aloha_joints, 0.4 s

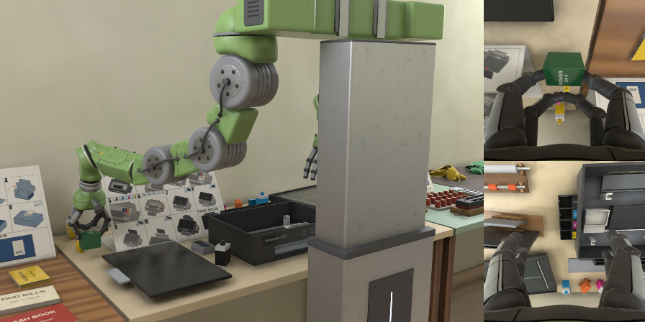R joints 29 -10 86 37 117 151 -1, 466 -408 213, 0 0 -100, 0 100 0, 126, tips 18 -74 147, 18 74 147, -18 74 147, -18 -74 147. L joints 18 27 32 36 34 -93 -82, 677 368 86, 30 0 -95, 2 100 0, 49, tips 19 31 146, 18 -34 146, -18 -5 139, -18 5 139. Torso joints 739. Base. Camera -846 832 567, 82 -55 -17, -56 -83 0
[0.320, 0.471, 0.556, 0.624, 0.587, -1.622, -1.433, 0.39, 0.019, 0.031, 0.146, 0.018, -0.034, 0.146, -0.018, -0.005, 0.139, -0.018, 0.005, 0.139, 0.501, -0.171, 1.506, 0.654, 2.047, 2.636, -0.024, 1.00, 0.018, -0.074, 0.147, 0.018, 0.074, 0.147, -0.018, 0.074, 0.147, -0.018, -0.074, 0.147, 0.739, 0.000, 0.000, 0.000]

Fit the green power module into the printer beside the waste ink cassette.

[0.320, 0.472, 0.562, 0.622, 0.591, -1.632, -1.429, 0.27, 0.019, -0.006, 0.130, 0.018, 0.019, 0.121, -0.018, 0.015, 0.128, -0.018, -0.015, 0.127, 0.501, -0.171, 1.506, 0.655, 2.047, 2.635, -0.024, 1.00, 0.018, -0.074, 0.147, 0.018, 0.074, 0.147, -0.018, 0.074, 0.147, -0.018, -0.074, 0.147, 0.739, 0.000, 0.000, 0.000]
